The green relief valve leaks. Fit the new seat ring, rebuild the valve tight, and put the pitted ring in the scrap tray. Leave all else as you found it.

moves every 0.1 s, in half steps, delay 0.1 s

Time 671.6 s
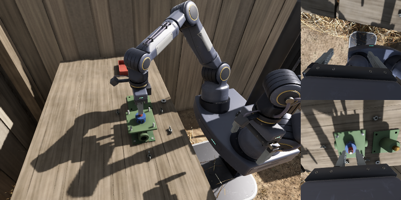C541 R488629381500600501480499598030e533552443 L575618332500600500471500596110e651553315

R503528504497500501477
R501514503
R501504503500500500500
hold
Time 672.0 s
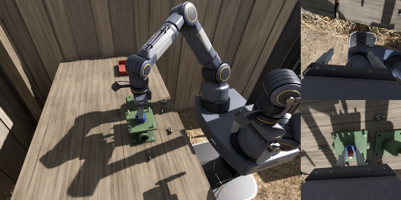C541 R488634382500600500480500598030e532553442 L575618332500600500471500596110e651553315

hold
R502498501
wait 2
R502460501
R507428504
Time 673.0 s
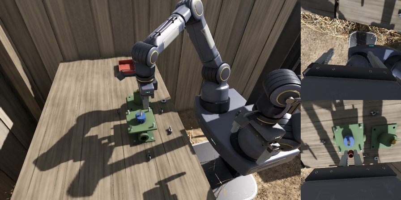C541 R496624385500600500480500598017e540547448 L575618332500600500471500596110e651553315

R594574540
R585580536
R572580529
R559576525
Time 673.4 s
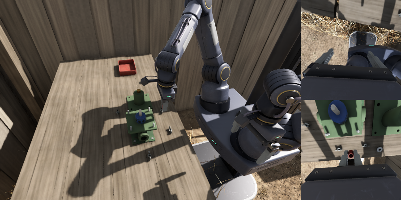C541 R516638393500600500480500598017e549543455 L575618332500600500471500596110e651553315

R540568518
R521558511
R512546504
R504530502
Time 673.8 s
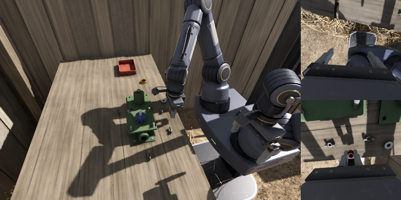C541 R525653397500600500480500598017e547544453 L575618332500600500471500596110e651553315

R502514501
hold
hold
hold
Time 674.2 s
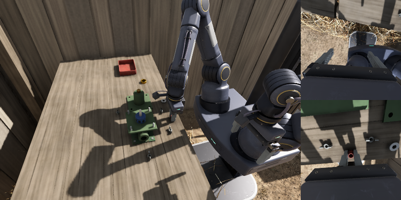C541 R526657397500600500480500598017e545545451 L575618332500600500471500596110e651553315

R501498503500500500513
hold
hold
hold
R500486500
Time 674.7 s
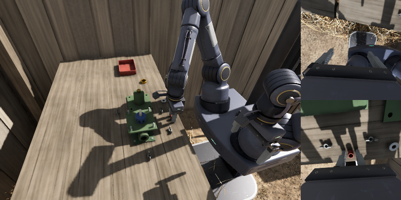C541 R526657397500600500480500598030e545545451 L575618332500600500471500596110e651553315

R500464500
R486438493500500500492
R455414482
R428402471e496504509
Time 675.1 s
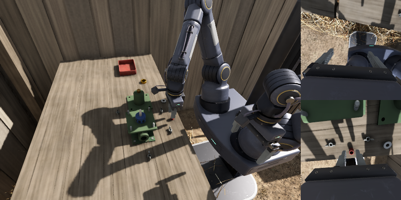C541 R523647396500600500480500598030e548544454 L575618332500600500471500596110e651553315

R410408464
R401416462
R395426459
R403454461
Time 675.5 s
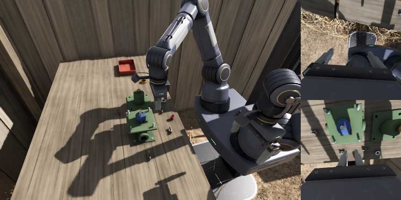C541 R500626387501600500480500598022e542547450 L575618332500600500471500596110e651553315

R418492468
R445520480
R477532493
R496532500
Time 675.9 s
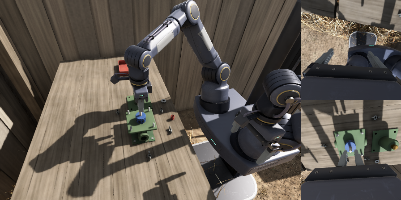C541 R488627382501600500480500598022e534551443 L575618332500600500471500596110e651553315

R502524501
R502514501499500502478
hold
hold
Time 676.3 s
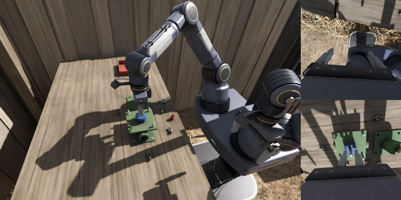C541 R488631382500600500480500598022e533552442 L575618332500600500471500596110e651553315

hold
hold
hold
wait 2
R502476501
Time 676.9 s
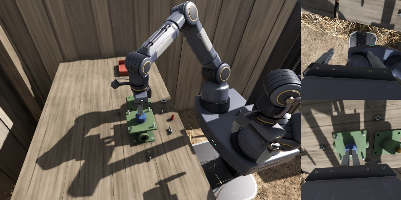C541 R488631382500600500480500598008e533552442 L575618332500600500471500596110e651553315

R495454502
R459446506
R420456509
R389484512
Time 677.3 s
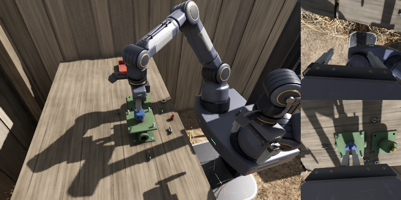C541 R484624382500600500480500598008e533552442 L575618332500600500471500596110e651553315

R382520513
R396558511
R424584509
R454592506
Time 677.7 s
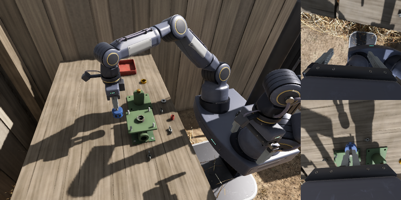C541 R461627384501600500480500598008e520564434 L575618332500600500471500596110e651553315

R480584504e472534502
R496568503
R502552501
R502528501
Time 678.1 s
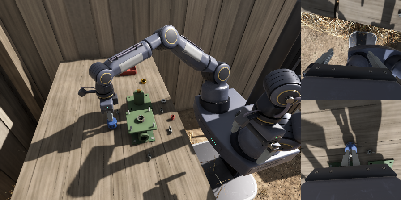C541 R454645385500600500480500598008e514572433 L575618332500600500471500596110e651553315

hold
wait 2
R502498501500500500514
hold
hold
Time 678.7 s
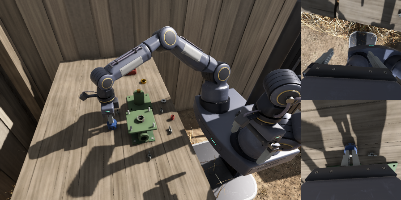C541 R454649385500600500480500598008e513573433 L575618332500600500471500596110e651553315

hold
hold
hold
R502488501
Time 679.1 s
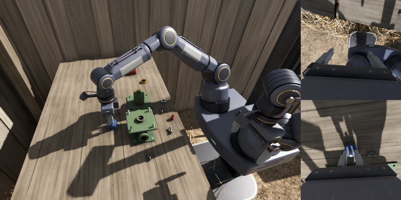C541 R454649385500600500480500598022e513573433 L575618332500600500471500596110e651553315

R502466501
R523446498500500500526
R565438495
R604444489
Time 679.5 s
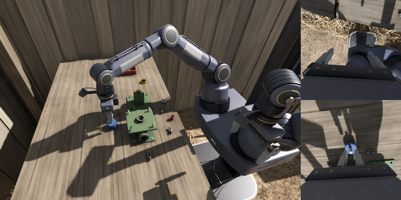C541 R456643385500600500480500598022e515570434 L575618332500600500471500596110e651553315

R622460489
R614484490
R599506494
R567522495
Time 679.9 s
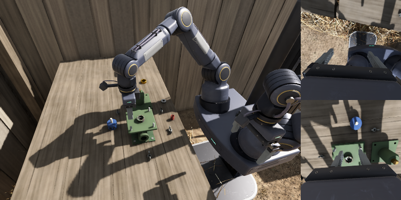C541 R479634382499600500480500598048e528556440 L575618332500600500471500596110e651553315

R532530498
R508530502
R501524503e487510503
R502516501500500500472
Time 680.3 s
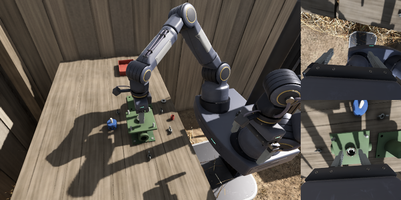C541 R488640381500600500480500598048e531554441 L575618332500600500471500596110e651553315

hold
hold
hold
hold
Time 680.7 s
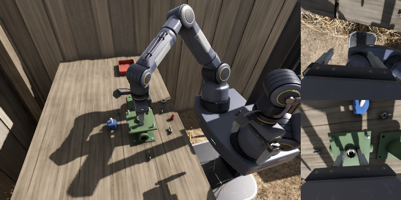C541 R488642381500600500480500598036e530555441 L575618332500600500471500596110e651553315

hold
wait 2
R502478501
R499456506
R492444538
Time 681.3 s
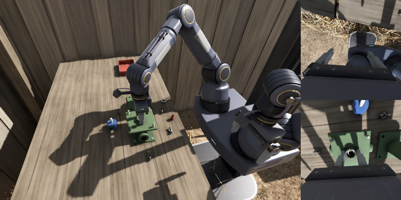C541 R488641381500600500480500598035e530554441 L575618332500600500471500596110e651553315

R485446575
R477458605
R473474621
R473486625
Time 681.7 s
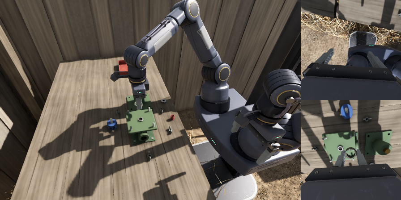C541 R485630395500600500480500598035e536550451 L575618332500600500471500596110e651553315

R474490623
R472494629
R472496627
R472500627
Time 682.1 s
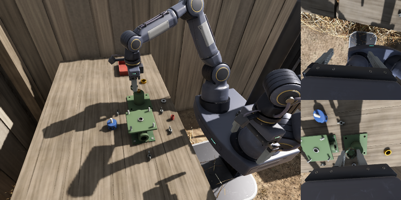C541 R478628423500600500480500598035e542548463 L575618332500600500471500596110e651553315

R473502625
R474504623
R474506623
R472510624
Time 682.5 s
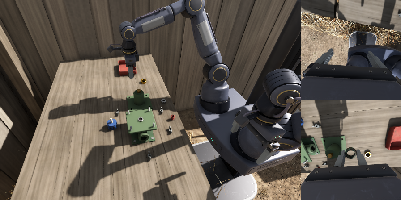C541 R472629451500600500480500598035e545549470 L575618332500600500471500596110e651553315

R472512624e484524532
R473514625
R473518625
R473522621
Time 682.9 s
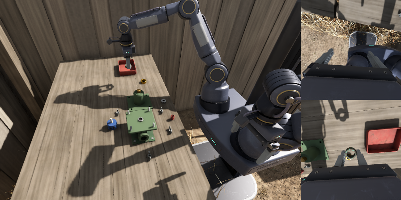C541 R466631478500600500480500598035e542554476 L575618332500600500471500596110e651553315

R477526614
R480528599
R482530581
R488534556
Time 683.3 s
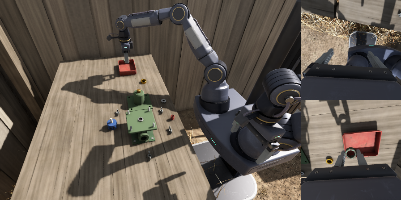C541 R460637503500600500480500598035e534563483 L575618332500600500471500596110e651553315

R494534535
R498526517
R501514503
R501504498
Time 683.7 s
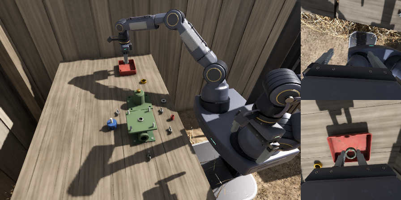C541 R458645512500600500480500598035e530569487 L575618333500600500471500596110e651553315

R503500499
hold
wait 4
R502496496
hold
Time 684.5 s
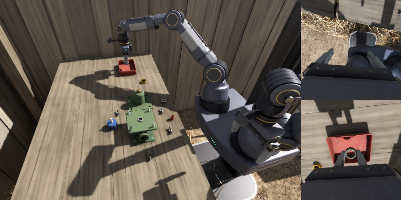C541 R458646512500600500480500598035e530570487 L575618332500600500471500596110e651553315

hold
hold
R507512499
R510526498
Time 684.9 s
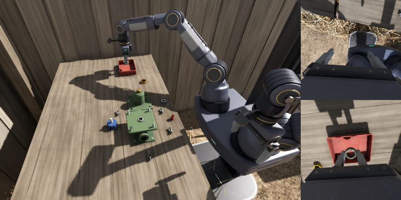C541 R458646512500600500480500598035e530569486 L575618332500600500471500596110e651553315

R507526499
R505520498
R503524499
R503530499
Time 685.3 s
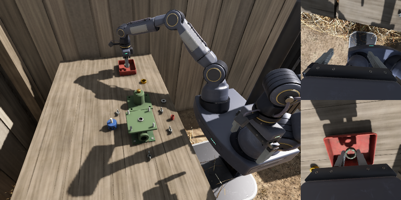C541 R459652512500600500480500598035e530570487 L575618332500600500471500596110e651553315

R502526501
R503514499
R501504498
hold
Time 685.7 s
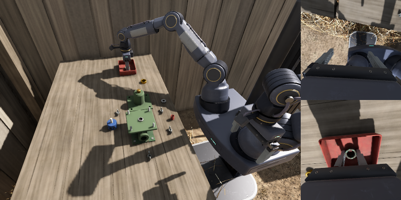C541 R459657512500600500480500598035e529572488 L575618332500600500471500596110e651553315

hold
hold
R503498499500500500513
hold
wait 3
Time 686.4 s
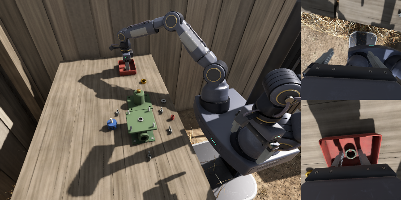C541 R459657512500600500480500598048e529572488 L575618332500600500471500596110e651553315

hold
R501482498
R501452498
R518434478
R551440438
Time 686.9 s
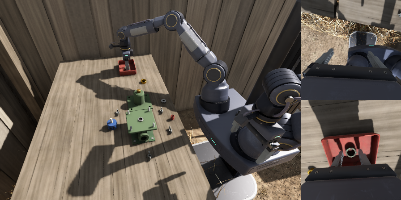C541 R459652511500600500480500598048e530570487 L575618333500600500471500596110e651553315

R577458404
R586480391
R585498393498500499500
R579510401
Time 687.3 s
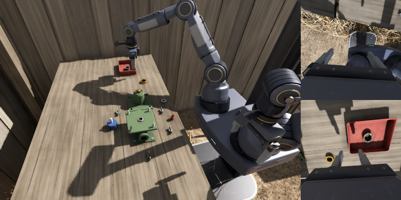C541 R473644494500600501480499598048e544554480 L575618332500600500471500596110e651553315

R564520420
R547530441
R529530465
R512522486
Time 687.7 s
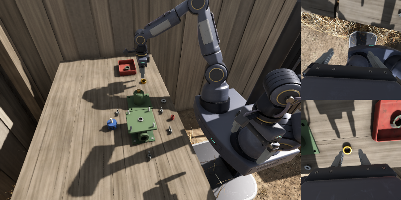C541 R487648476500600500480500598048e553548476 L575618332500600500471500596110e651553315

R502512496
hold
R502500501
hold
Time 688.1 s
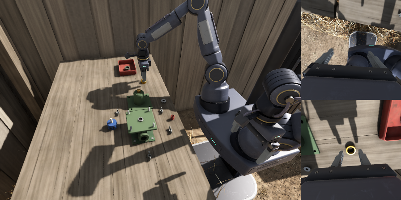C541 R488651474500600500480500598048e552548476 L575618332500600500471500596110e651553315

hold
hold
hold
R500500500
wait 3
R502516501
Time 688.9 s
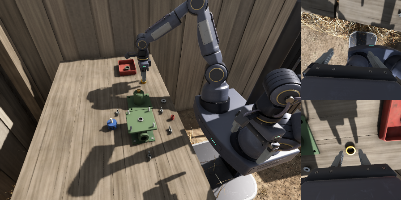C541 R488651474500600500480500598048e552548476 L575618332500600500471500596110e651553315

R502534501e483512512
R503532499
R502518501
hold
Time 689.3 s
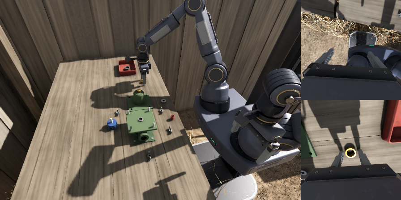C541 R488657474500600500480500598048e550550478 L575618332500600500471500596110e651553315

hold
R501500498500500500472
hold
hold
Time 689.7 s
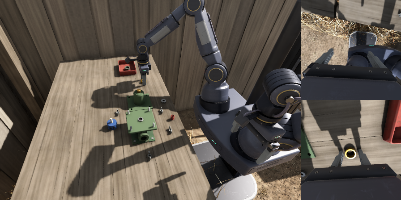C541 R488658474500600500480500598048e549550478 L575618332500600500471500596110e651553315

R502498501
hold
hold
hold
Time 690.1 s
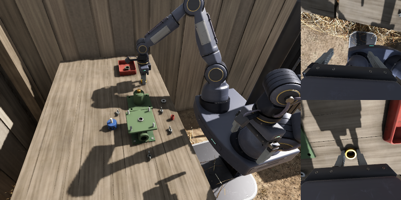C541 R488658474500600500480500598035e549550478 L575618332500600500471500596110e651553315

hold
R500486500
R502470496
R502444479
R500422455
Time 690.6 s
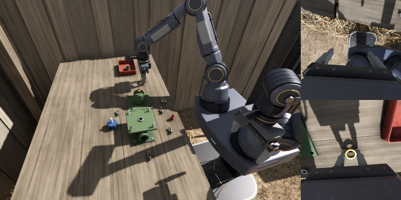C541 R488654474500600500480500598035e550549478 L575618332500600500471500596110e651553315

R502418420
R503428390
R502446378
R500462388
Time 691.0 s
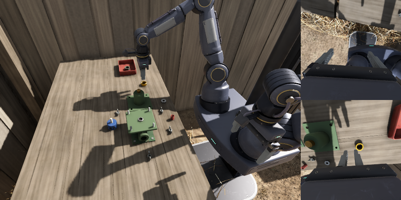C541 R488637454500600500480500598020e556545474 L575618332500600500471500596110e651553315

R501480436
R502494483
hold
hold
